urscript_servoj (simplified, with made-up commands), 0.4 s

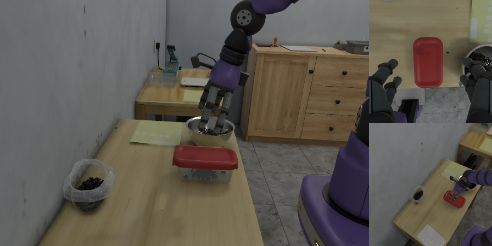R joints 112 14 81 133 -15 31 67, 375 -207 175, 27 -5 -96, 1 -100 5, 115, tips 19 -66 147, 18 65 147, -18 65 147, -18 -65 147. Torso joints 409. Camera 416 533 451, 2 -93 -37, -100 -4 4
servoj([1.9579, 0.2433, 1.4148, 2.3135, -0.2539, 0.5415, 1.1778])
rq_move(23)
set_thumb([0.019, -0.066, 0.147])
set_index([0.018, 0.065, 0.147])
set_middle([-0.018, 0.065, 0.147])
set_ring([-0.018, -0.065, 0.147])
set_torso([0.409])

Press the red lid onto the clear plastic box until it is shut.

halt
